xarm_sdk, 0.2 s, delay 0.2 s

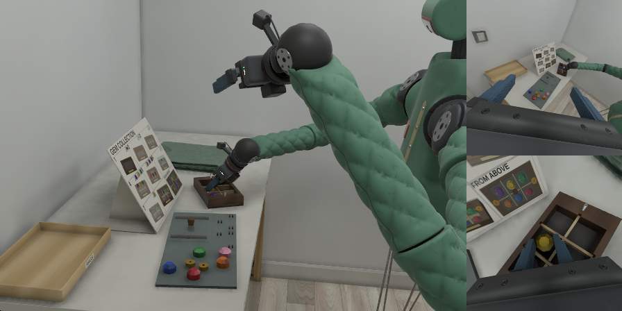R 756 -336 40, 61 -22 -76, -34 -94 0, 36. L 572 468 568, 50 -76 -41, -83 -56 2, 110. Base. Camera 477 1511 758, 10 -95 -30, -99 -12 3
right.set_servo_cartesian([755.8, -336.3, 40.3, 179.8, -40.4, -19.8])
right.set_gripper_position(278)
left.set_servo_cartesian([572.0, 467.7, 567.6, 176.6, -65.5, -52.9])
left.set_gripper_position(850)
base.move(0.0, 0.0, 0.0)

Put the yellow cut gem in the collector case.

right.set_servo_cartesian([755.5, -335.4, 77.1, 179.8, -40.3, -19.5])
left.set_servo_cartesian([572.1, 467.6, 567.6, 176.7, -65.5, -52.9])
